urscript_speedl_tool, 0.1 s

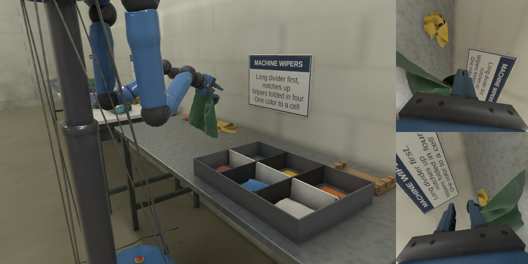R 88 223 1395, 63 48 61, -48 86 -19, 32. L -5 208 1545, 75 51 42, 48 -86 19, 2. Base. Camera 512, -1 29 96, 100 5 0

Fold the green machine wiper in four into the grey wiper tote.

speedl(in_tool([0.000, -0.001, -0.005, 0.00, 0.00, 0.00]), a=5) # right
rq_move(168) # right
speedl(in_tool([0.001, 0.002, -0.006, -0.04, -0.03, 0.03]), a=5) # left
rq_move(255) # left
set_base([0.000, 0.000, 0.00])
